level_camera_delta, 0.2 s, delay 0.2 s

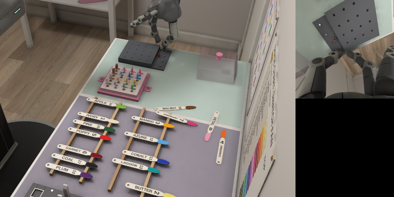R 68 693 1062, -6 100 5, -70 -8 71, 12, tips 0 -19 176, 30 122 159, 0 17 178, -30 124 157. Base. Camera 739, 2 68 73, 100 -3 0

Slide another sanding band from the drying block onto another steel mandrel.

R504497495499525499501t500501500i500503497m500500500r500500500
